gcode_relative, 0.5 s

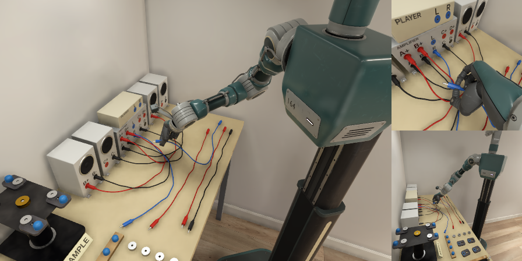R 382 -374 94, 42 6 -91, -21 -97 -16, 1, tips 17 34 106, 19 57 108, 7 44 64, -10 42 57, -22 42 52. Base. Camera 475 440 776, -22 -77 -60, -97 25 4

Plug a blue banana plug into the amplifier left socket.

G91 G1 X29.5 Y-84.8 Z-8.5 A2.4 B-0.5 C-17.8 S0.0
M100 (index) -0.6 -0.8 -0.9
